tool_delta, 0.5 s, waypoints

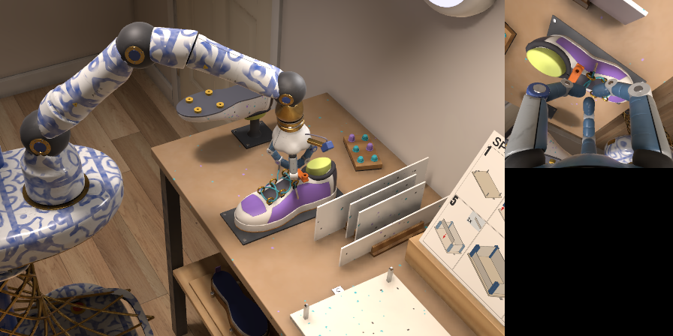R 117 1168 1380, 9 99 12, -85 14 -50, 13, tips 0 -14 132, 13 7 133, -13 7 132. Base. Camera 1313, 1 65 76, 100 -2 0

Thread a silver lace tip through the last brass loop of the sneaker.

R500499500499499496501i500500500m499500500 B500500500
